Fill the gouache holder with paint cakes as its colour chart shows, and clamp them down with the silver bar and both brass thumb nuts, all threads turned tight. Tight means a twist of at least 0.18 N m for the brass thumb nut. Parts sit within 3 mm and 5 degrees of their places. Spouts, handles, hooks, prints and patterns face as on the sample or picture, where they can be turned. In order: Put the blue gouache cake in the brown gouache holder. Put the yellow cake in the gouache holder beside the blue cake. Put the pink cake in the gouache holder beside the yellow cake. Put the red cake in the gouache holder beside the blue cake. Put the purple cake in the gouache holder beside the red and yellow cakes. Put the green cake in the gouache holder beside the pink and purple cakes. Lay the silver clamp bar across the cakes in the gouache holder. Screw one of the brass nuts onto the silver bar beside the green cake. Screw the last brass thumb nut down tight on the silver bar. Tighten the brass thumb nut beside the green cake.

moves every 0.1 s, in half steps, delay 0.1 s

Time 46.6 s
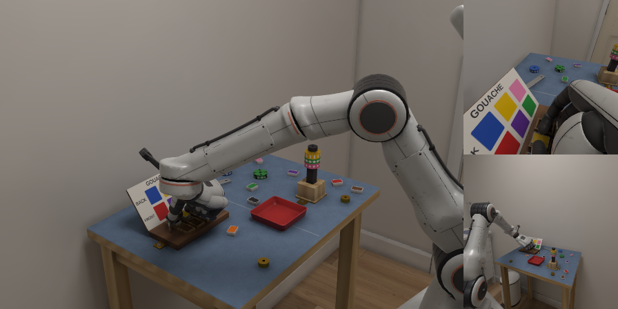C525 R463679548462586533566500575005t524546655i526581657m509564589r486561579l469559572e561584476

R502492500t500499500i500501500
R502486500t500498500i500502500
R502480500t500497500i500503500
R505478503t500493500i499509500m500499507r500500504l501498505
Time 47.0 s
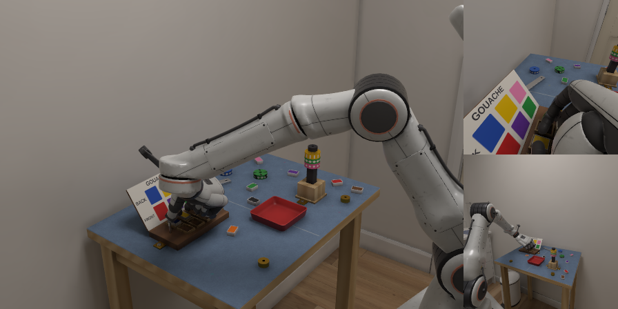C525 R463677548462586533566500575007t525545655i526583657m509564589r486561579l469559572e562583476

R513478516498504500500t499489500i498514499m500497510r500498505l500498504
R523480535498508498500t499492499m500498511r500497510l501497508
R537482555497510496500t499497499m500500508r500499506
R545488568498510498500t500501500m500501505r500500505l500500504
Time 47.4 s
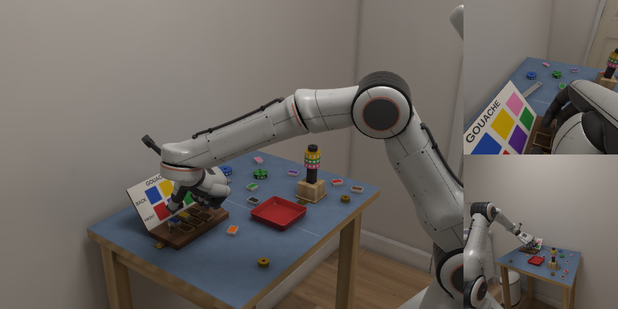C525 R468673556465587534569500572022t524535654i524597656m509561602r486558589l470556580e564583478

R552492579498510498500m500501503r500500503l500500503
R556494587497510496500m500500502r500500503
R556496591497512496500r500499502l501500502
R558498588500512498500r500499502l501500502
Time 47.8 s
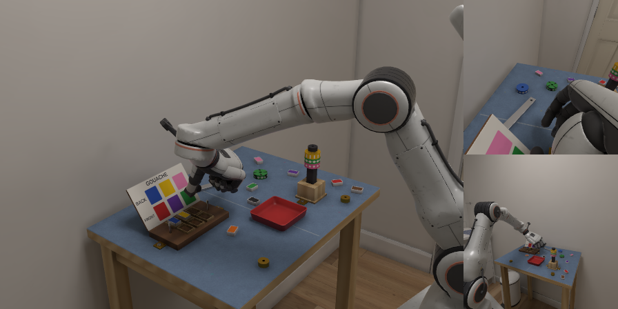C525 R479672574469589534575501566022t524536655i524597656m509562605r486558592l469556583e566583485

R560498590500512498500
R558496592498514498500
R558498590497514496500
R558502590497514496500
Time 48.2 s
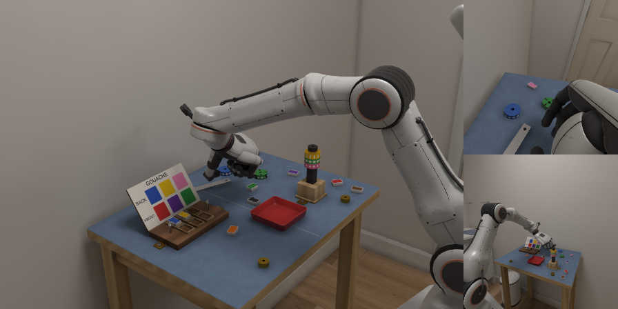C525 R491672592473590534580501560022t524536655i524597656m509562605r486557593l470555585e567584490

R558502590497514496500
R558502590497516496500
R554502589497516496500
R549504582497516496500
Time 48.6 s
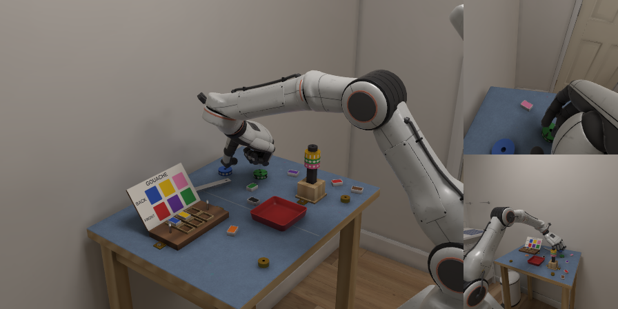C525 R505673614480592533587500550022t524536655i524597656m509562605r486557594l470556585e565591504

R543506570498518498500
R536508561498518498500
R526512549497516496500
R517514534497514496500
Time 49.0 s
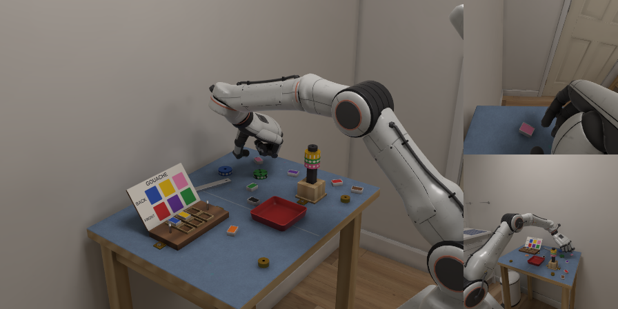C525 R513675628486594532592500538022t524536655i524597656m509562605r486557594l470556585e562600514

R509508517498510500500
hold
hold
hold
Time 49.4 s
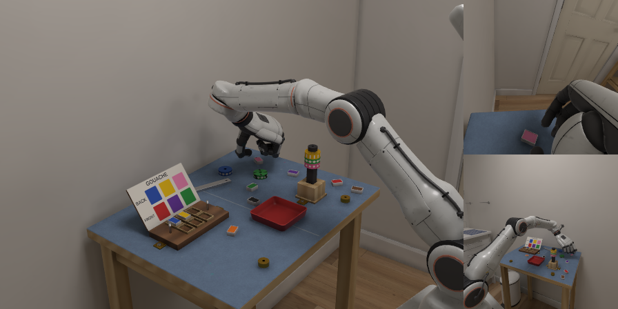C525 R514677630488594532594501534022t524536655i524597656m509562605r486557594l470556585e561603517

hold
hold
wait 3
R508510515t501505500i501495500
R512524528500502498500
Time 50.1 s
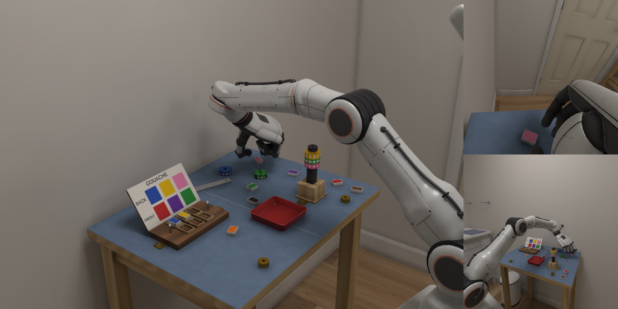C525 R515677631488594532594500534020t524537655i524596656m509562605r486557594l470556585e561604517

R508530529t500504500i500495500
R499524518t500502500i500495500
R499516508i501495500
R500510502t500502500i501495500
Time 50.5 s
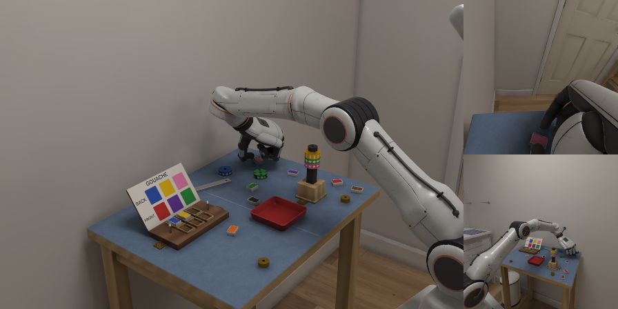C525 R515683636489594532594500533012t524542655i525590657m509562605r486557594l470556585e559610521

R502502502t500503500i501495500
Rt500504500i500495500
Rt500504500i500495500
Rt500504500i500495500
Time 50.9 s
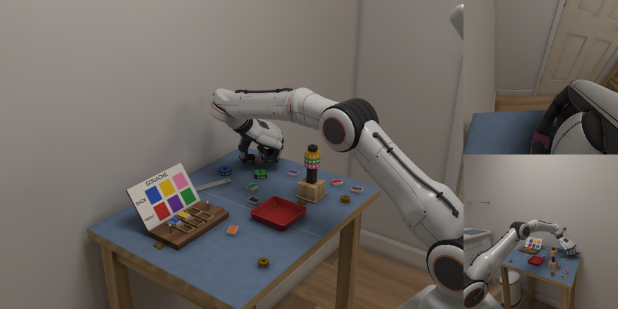C525 R515684636489594532594500533005t525546655i525584657m509562605r486557594l470556585e559610521

R504498499t500504500i501495500
Rt500500499i500498500
R502492500t500501498i500498498l500500499
R502482498t501504497i501496497m500500496r500500497l500500497
